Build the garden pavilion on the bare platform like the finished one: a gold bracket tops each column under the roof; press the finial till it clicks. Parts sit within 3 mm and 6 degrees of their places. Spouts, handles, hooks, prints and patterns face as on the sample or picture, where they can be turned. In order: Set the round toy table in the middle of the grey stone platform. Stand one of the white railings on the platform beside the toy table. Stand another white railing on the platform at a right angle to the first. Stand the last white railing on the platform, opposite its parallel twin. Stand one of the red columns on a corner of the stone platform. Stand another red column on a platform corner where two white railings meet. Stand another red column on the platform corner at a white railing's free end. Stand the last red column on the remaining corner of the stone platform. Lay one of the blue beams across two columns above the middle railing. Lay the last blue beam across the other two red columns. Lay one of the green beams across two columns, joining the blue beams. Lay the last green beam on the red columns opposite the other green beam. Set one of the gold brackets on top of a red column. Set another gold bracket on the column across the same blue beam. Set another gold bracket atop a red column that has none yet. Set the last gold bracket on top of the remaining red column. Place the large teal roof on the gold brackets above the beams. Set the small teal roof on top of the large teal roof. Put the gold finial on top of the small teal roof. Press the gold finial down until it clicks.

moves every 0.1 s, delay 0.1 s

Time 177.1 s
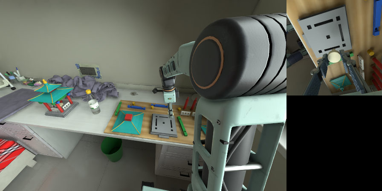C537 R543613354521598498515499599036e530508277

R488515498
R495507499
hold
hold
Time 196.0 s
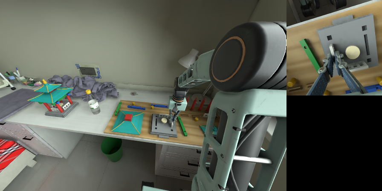C537 R550628352500600499401500514008e542509281

hold
hold
R500502501
R500500501500500500518
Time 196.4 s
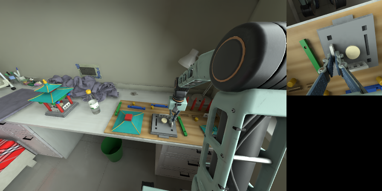C537 R550628352500600499401500514008e542509281

hold
hold
hold
hold
hold
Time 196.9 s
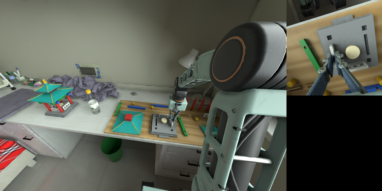C537 R550628352500600499401500514010e542509281

hold
hold
R500498500
R500487500
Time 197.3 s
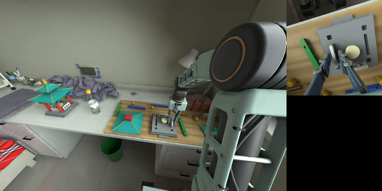C537 R550628352500600499401500514026e542509281

R501475500
R504465501500502500500
R510463502499506500500
R518471504500511500500
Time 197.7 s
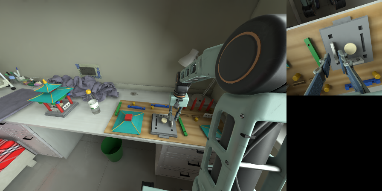C537 R551619352500600499401500515026e542507276

R524484505500515500500
R529494507500517500500
R531501508499518499500
R530504507499518499500
